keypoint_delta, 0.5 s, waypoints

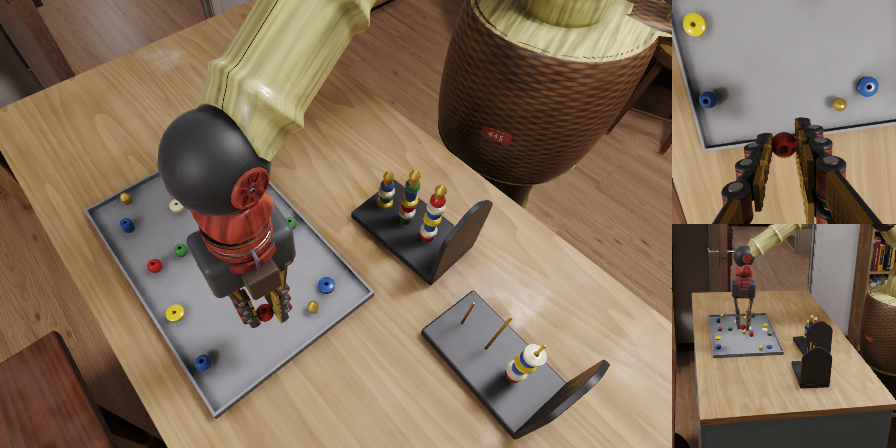R -93 539 231, -1 100 0, 84 0 54, 21. Base. Camera 668, 0 83 55, 100 0 0

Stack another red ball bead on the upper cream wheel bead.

R689440468506501504497500502 B500500500
